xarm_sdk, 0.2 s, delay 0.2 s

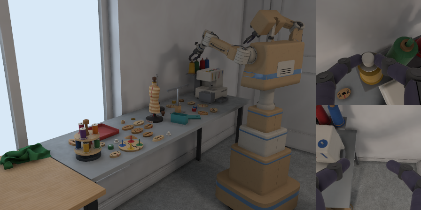R 487 -321 479, 68 19 -71, 26 -97 0, 53, tips 0 -35 146, 0 34 146. L 674 137 343, 71 -8 -70, -14 -99 -4, 13, tips 0 15 145, 0 -15 147. Base. Camera -1244 1817 721, 79 -54 -30, -57 -82 0
right.set_servo_cartesian([486.8, -320.9, 479.4, -180.0, -45.0, 15.2])
right.set_gripper_position(355)
right.move_thumb(0.0, -34.9, 145.6)
right.move_index(0.0, 34.4, 146.3)
left.set_servo_cartesian([673.6, 136.5, 342.8, -176.9, -45.9, -10.5])
left.set_gripper_position(91)
left.move_thumb(0.0, 14.6, 144.5)
left.move_index(0.0, -15.5, 147.2)
base.move(0.0, 0.0, 0.0)

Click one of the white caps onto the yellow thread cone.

right.set_servo_cartesian([486.5, -320.4, 479.7, -180.0, -45.1, 15.2])
right.set_gripper_position(354)
right.move_index(0.0, 34.2, 146.3)
left.set_servo_cartesian([673.8, 137.7, 344.2, -176.9, -45.9, -10.4])
left.set_gripper_position(150)
left.move_thumb(0.0, 22.8, 145.6)
left.move_index(0.0, -22.3, 146.2)
base.move(-0.1, 0.0, 0.0)
